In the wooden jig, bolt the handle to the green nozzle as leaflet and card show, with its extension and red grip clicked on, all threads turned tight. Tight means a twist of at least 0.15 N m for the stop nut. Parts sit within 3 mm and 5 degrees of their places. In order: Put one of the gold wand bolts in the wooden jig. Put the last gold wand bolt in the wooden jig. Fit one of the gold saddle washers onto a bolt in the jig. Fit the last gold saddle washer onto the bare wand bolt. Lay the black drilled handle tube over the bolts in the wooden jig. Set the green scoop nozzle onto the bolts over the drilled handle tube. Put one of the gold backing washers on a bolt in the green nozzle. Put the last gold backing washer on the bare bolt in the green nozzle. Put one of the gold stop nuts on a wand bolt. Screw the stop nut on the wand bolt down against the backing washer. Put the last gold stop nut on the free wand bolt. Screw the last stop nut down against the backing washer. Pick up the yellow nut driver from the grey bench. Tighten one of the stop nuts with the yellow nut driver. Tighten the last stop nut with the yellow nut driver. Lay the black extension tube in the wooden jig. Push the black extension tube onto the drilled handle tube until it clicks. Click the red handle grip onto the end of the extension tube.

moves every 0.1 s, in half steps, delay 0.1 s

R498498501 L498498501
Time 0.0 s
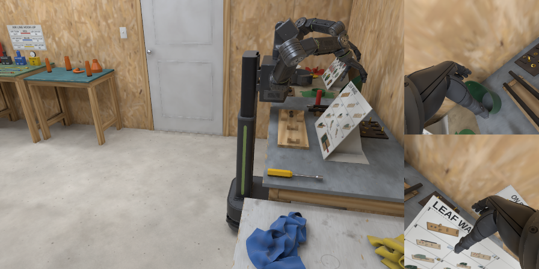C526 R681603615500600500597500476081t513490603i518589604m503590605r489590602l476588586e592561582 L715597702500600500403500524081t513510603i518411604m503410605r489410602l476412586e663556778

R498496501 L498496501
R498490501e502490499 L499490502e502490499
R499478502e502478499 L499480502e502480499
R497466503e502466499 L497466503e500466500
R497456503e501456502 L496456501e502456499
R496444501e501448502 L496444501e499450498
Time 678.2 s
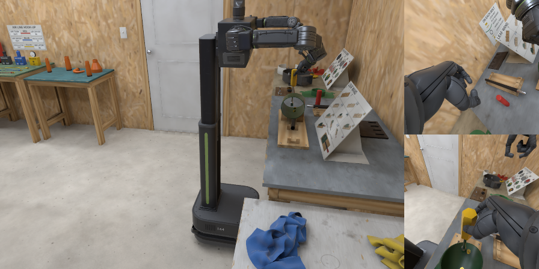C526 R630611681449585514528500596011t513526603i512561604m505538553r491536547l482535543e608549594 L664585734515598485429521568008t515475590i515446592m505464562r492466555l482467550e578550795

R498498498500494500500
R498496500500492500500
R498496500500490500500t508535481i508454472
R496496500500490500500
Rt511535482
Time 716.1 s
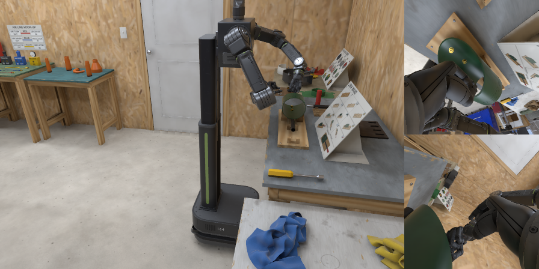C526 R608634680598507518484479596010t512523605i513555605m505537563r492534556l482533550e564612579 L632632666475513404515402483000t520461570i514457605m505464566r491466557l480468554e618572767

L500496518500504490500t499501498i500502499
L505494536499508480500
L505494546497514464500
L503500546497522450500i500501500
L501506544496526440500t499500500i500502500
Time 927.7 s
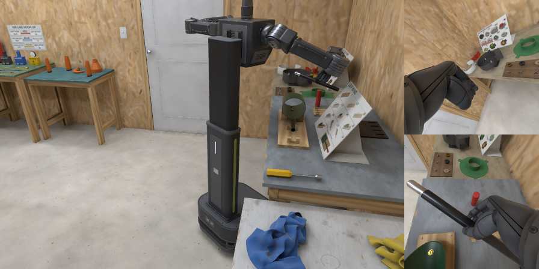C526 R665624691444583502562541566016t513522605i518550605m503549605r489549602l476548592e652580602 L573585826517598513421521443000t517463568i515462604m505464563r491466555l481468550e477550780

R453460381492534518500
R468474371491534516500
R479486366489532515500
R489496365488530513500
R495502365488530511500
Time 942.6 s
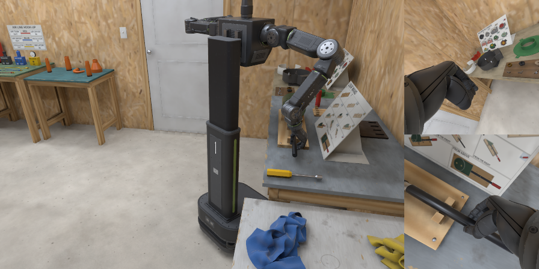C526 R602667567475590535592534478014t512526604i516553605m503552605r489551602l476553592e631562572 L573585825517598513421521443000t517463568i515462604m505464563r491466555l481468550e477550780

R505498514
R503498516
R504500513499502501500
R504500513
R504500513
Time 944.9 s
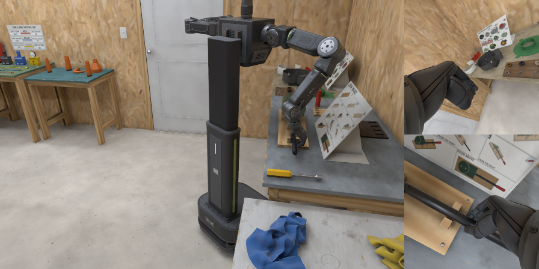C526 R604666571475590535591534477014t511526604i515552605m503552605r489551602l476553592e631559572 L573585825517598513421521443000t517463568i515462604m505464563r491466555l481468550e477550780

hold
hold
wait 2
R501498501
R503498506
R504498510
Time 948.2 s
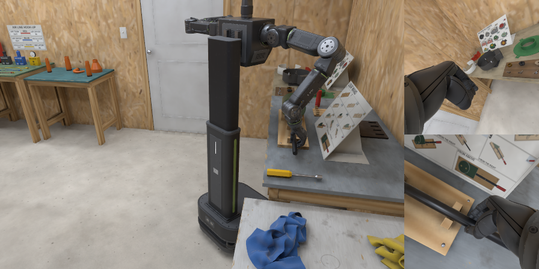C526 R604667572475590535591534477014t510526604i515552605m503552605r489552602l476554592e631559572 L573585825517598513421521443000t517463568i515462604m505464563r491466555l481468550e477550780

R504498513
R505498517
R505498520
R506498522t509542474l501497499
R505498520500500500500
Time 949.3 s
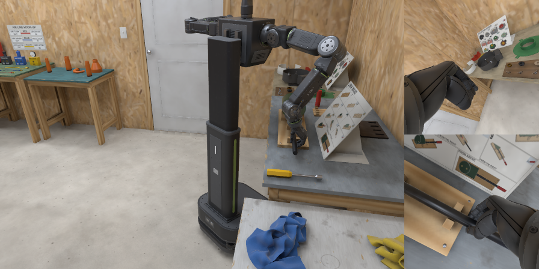C526 R604666573474591534591535476013t507527604i515552605m502552605r489552602l475554592e631558572 L573584824517598513421521443000t517463568i515462604m505464563r491466555l481468550e477550780

R505500514
R502500511
R502500509
R503500506
R501498504
R503498503
R501498501
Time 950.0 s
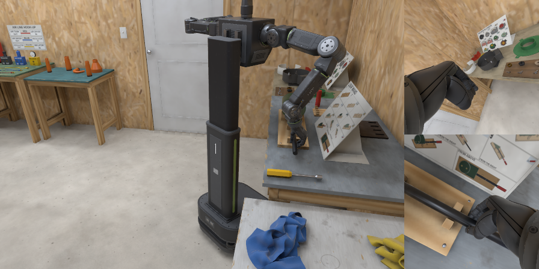C526 R604666572474590534591535476013t508526604i515552605m502552605r489552602l475554592e631558572 L573585825517598513421521443000t517463568i515462604m505464563r491466555l481468550e477550780

R500498500
hold
hold
hold
hold
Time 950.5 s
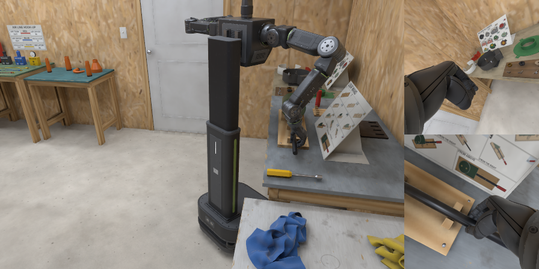C526 R604666572475590535591535476013t508526604i515552605m503552605r489552602l476554591e631559572 L573585825517598513421521443000t517463568i515462604m505464563r491466555l481468550e477550780

R501498499
R500498497
R500498494
R499498493
R499498490
R498498489
R500500500
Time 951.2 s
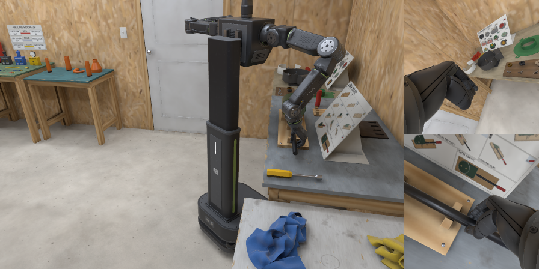C526 R604666572475590535591534477013t509526604i515552605m503552605r489552602l476554591e631559572 L573585826517598513421521443000t517463568i515462604m505464563r491466555l481468550e477550780

hold
hold
hold
hold
hold
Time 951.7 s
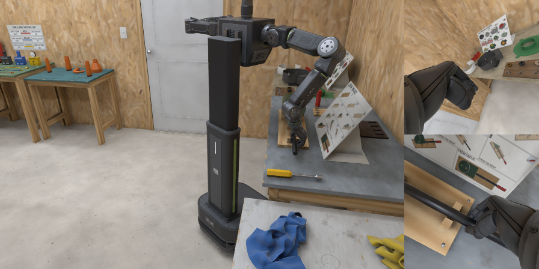C526 R604667572475590535591535476013t509526604i515552605m503552605r489552602l476554591e631559572 L573585825517598513421521443000t517463568i515462604m505464563r491466555l481468550e477550780

Rt507539478i501479490m501490495r501494498l500498500
Rt502519493i501490497m501495498r500497499l500499500
Rt500499500i499500500m500501500r500501500l500501500
R500496500i497501500
Rt500499500i498502500m499502500r500502500l500502500
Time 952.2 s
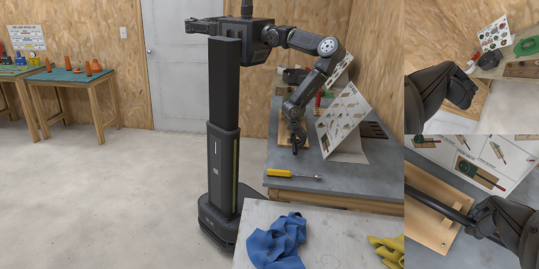C526 R604667572475590534591535476017t509524604i516554605m503554605r489553603l476555592e631559572 L573585825517598513421521443000t517463568i515462604m505464563r491466555l481468550e477550780

Rt500499500i499502500m500502500r500502500l500502500
Rt500497500i499503500m500504500r500504499l500504500
Rt502490500i501510500m500509500r501506499l500509500
Rt503492500i502508500m500507500r500508499l500507500
Rt503495500i502504500r500506500
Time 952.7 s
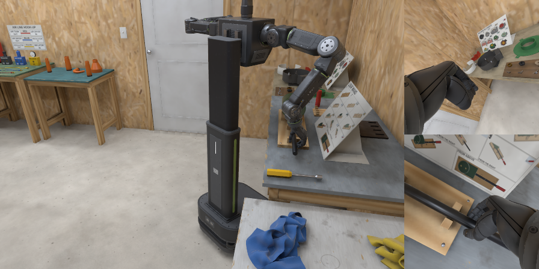C526 R604666572475590534591535476030t510518604i515561605m503561605r490559602l476562592e631559572 L573585825517598513421521443000t517463568i515462604m505464563r491466555l481468550e477550780

Rt502500500m501501500l501501500
Ri501499500
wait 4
R506478492
R511456482
R517440477
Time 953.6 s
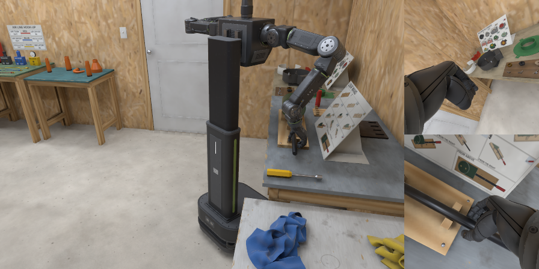C526 R604665572475590534591535476034t512516604i518563605m504563605r490563602l477565592e631558572 L573585825517598513421521443000t517463568i515462604m505464563r491466555l481468550e477550780

R517440477
R511456482
hold
hold
hold
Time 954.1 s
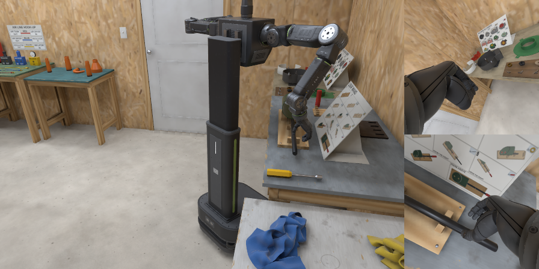C526 R607655568475591534591535476034t512516604i518563605m504563605r490563602l477565592e631546572 L573585825517598513421521443000t517463568i515462604m505464563r491466555l481468550e477550780

hold
R500474500e505476506
R500448500e501450507
R500428500e498432510
R500422500e495426512
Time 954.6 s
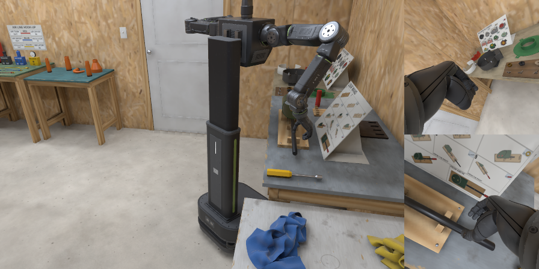C526 R607651567474591534591535476034t512516604i518563605m504563605r490563602l477565592e631543572 L573585825517598513421521443000t517463568i515462604m505464563r491466555l481468550e477550780

R499422501e498426518
R500426500
R500448500
hold
R500492500
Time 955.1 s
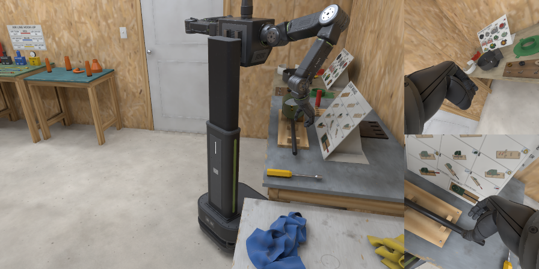C526 R607636567475591534591534476034t512516604i518563605m504563605r490563602l477565592e630528576 L573585825517598513421521443000t517463568i515462604m505464563r491466555l481468550e477550780

hold
hold
R499474499
R499448499
R500428500
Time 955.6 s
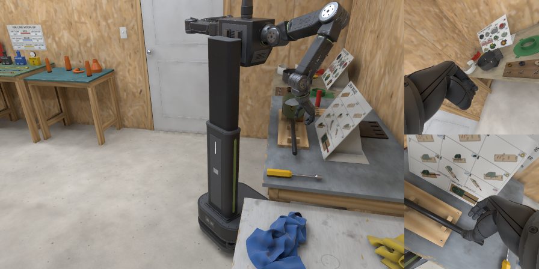C526 R607633567474590534591535476034t512516604i518563605m504563605r490563602l477565592e630526576 L573585825517598513421521443000t517463568i515462604m505464563r491466555l481468550e477550780

R499424501
R499424501
R499428499
R500450500
R500474500
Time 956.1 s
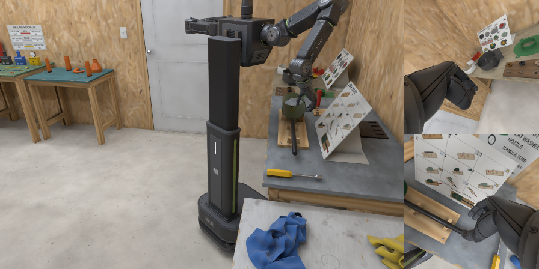C526 R607617568475591534591534476034t512516604i518563605m504563605r490563602l477565592e630513584 L573585826517598513421521443000t517463568i515462604m505464563r491466555l481468550e477550780

R500492500
hold
hold
hold
hold
R505476490
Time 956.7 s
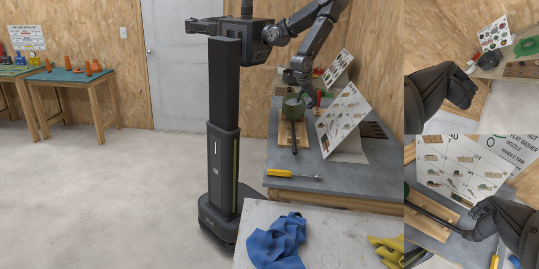C526 R607615568475590534591535476034t512516604i518563605m504563605r490563602l477565592e630511586 L573585825517598513421521443000t517463568i515462604m505464563r491466555l481468550e477550780

R511460485500498500500t500497500i500503500m500503500r500503500l500503500
R510482502504482496500t500492500i500508500m500508500r500508500l500506500
R504528529508464491500
R496572552514446485500l500504500
R487598563515438481500l500503500
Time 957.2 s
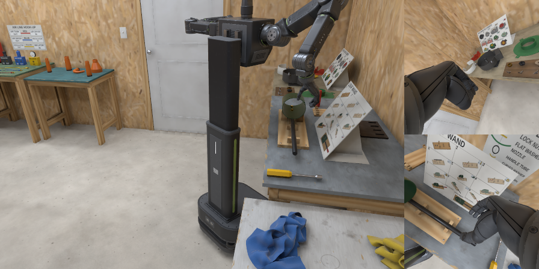C526 R608614569473590533594532489048t512510604i518570605m504570605r490570602l477570592e630510587 L573585826517598513421521443000t517463568i515462604m505464563r491466555l481468550e477550780

R483610568516434475500
R482614570514434471500
R487612576513436464500
R495604585514438461500
R516580596511440458500
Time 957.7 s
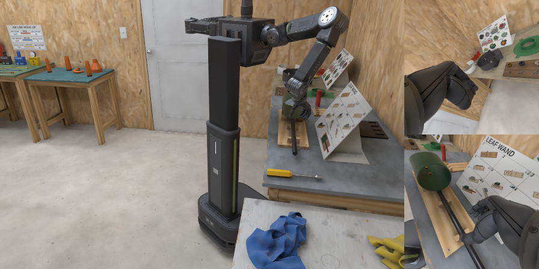C526 R606638584476592531592511537050t512508604i518571605m504571605r490571602l477573592e629530574 L573585825517598513421521443000t517463568i515462604m505464563r491466555l481468550e477550780

R541550603510442457500
R565506603508444452500
R582468595510446448500
R593434580507450445500
R597414569509452444500
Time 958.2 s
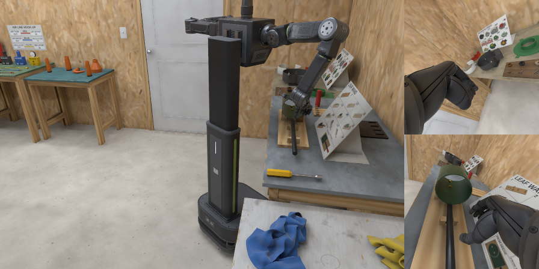C526 R618643605496595531566479572050t512508604i518571605m504571605r490571602l477573592e630539572 L573585825517598513421521443000t517463568i515462604m505464563r491466555l481468550e477550780

R595402558507456442500
R593396551507458442500
R594392545506462441500
R592390543505466442500
R592390543505470442500
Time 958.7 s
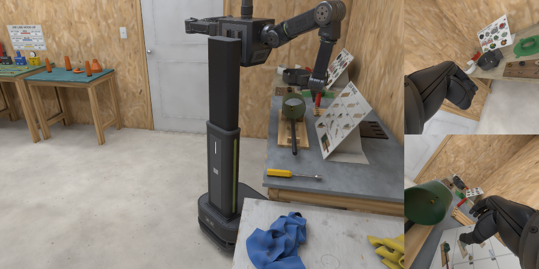C526 R640622618525589538526456586050t512508604i518571605m504571605r490571602l477573592e624522575 L573585825517598513421521443000t517463568i515462604m505464563r491466555l481468550e477550780

R592392543504472445500
R594394548503474446500
R593398553502478448500
R594406566502480448500
R593418577500482449500
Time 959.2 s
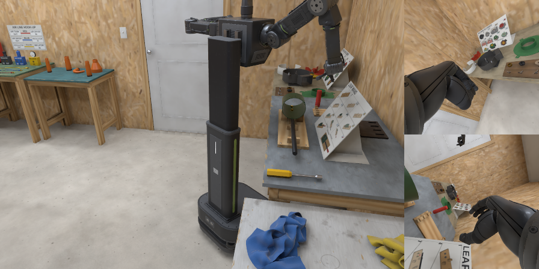C526 R661599629549574546490452587050t512508604i518571605m504571605r490571602l477573592e617510578 L573585826517598513421521443000t517463568i515462604m505464563r491466555l481468550e477550780

R590440594500482452500
R580466608500484455500
R564502620498486456500
R543534626497488457500
R520566624495490461500
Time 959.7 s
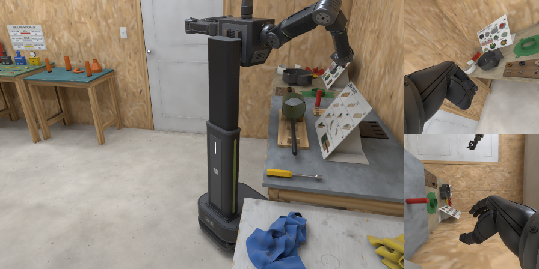C526 R679591651565555553463462585050t512508604i518571605m504571605r490571602l477573592e621519574 L573585826517598513421521443000t517463568i515462604m505464563r491466555l481468550e477550780

R502586619495490464500
R488604610493490468500
R477612604493490471500
R470618599490492474500
R469618597490492477500
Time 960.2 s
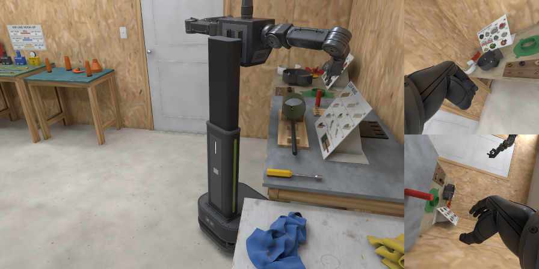C526 R680610676573539556449477583050t512508604i518571605m504571605r490571602l477573592e636550576 L574585826517598513421521443000t517463568i515462604m505464563r491466555l481468550e477550780

R468620596488494481500
R469620595487494485500
R469620595485494486500
R471620593485496489500
R478616589485496492500
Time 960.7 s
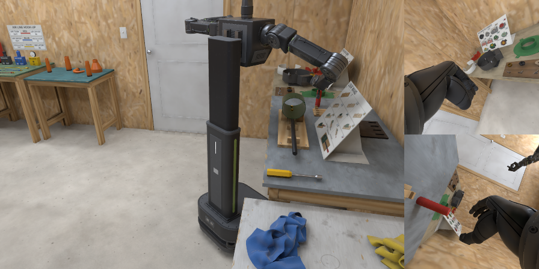C526 R674635697575534557442492581050t512508604i518571605m504571605r490571602l477573592e644579590 L573585826517598513421521443000t517463568i515462604m505464563r491466555l481468550e477550780

R487608584485498495500
R508590568e504562585
R521568551493500501500e513536574
R523542528e514512549
Re506506524
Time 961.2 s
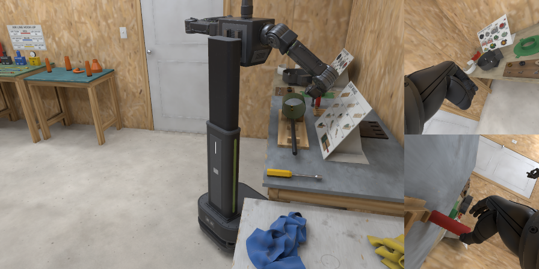C526 R675655713576535555441500581050t512508604i518571605m504571605r490571602l477573592e644597608 L573585826517598513421521443000t517463568i515462604m505464563r491466555l481468550e477550780

hold
hold
hold
hold
hold
hold
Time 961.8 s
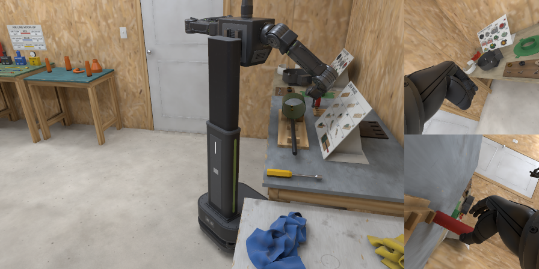C526 R676656714575536555441500581050t512508604i518571605m504571605r490571602l477573592e645598611 L573585826517598513421521443000t517463568i515462604m505464563r491466555l481468550e477550780

R500500497
hold
hold
R500498497
hold
hold
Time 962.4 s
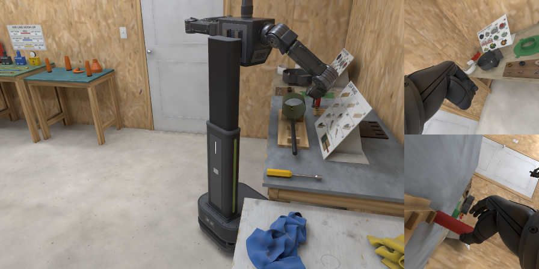C526 R676656714575536555441500581050t512508604i518571605m504571605r490571602l477573592e645598611 L573585826517598513421521443000t517463568i515462604m505464563r491466555l481468550e477550780

hold
R507504505
R515508511
R520512517
R522516518
R522518515
